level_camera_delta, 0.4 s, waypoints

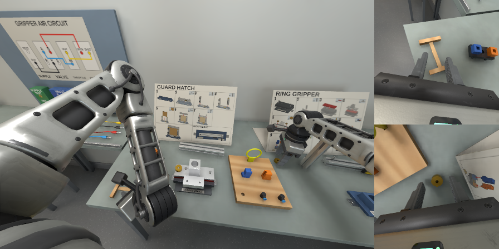R 414 459 351, 0 100 0, 37 0 93, 53. L -189 428 200, -63 64 45, 58 0 81, 38. Base. Head 22 38. Camera 494, 0 61 79, 100 0 0

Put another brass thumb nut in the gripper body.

R500517500500500500500 B500500500
